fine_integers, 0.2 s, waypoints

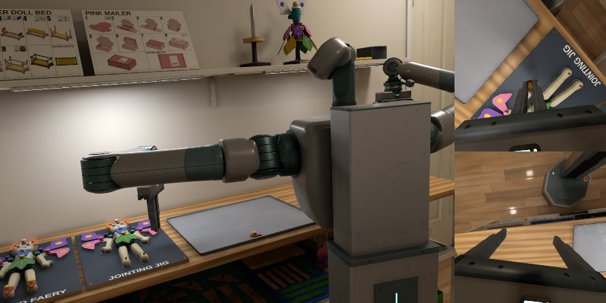R 419 -404 1112, 0 0 -100, 0 100 0, 128. L 404 562 870, 1 0 -100, -92 39 -1, 12. Base. Camera -920 519 1356, 97 -18 -18, -19 -98 -8
41881,-40422,111169,-6,-31395,-19,12800,40427,56179,87039,-17334,26163,-88,1206,0,0,0

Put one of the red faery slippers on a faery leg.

41898,-40422,111166,-6,-31394,-21,12800,34522,61433,87039,-18471,25394,-5,1044,-4,-1,3
